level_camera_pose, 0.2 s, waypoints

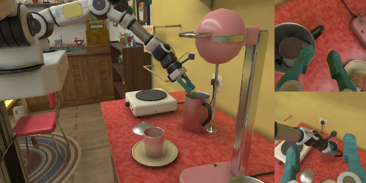R 8 -58 717, 69 35 64, 73 -29 -62, 72. L 205 261 780, 55 73 -40, -58 -1 -81, 24. Camera 1326, -2 32 95, 100 5 0
R502486429569535564573471438072 L551565445555573460442499419024

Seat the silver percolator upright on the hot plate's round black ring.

L553567446556573460443499418024
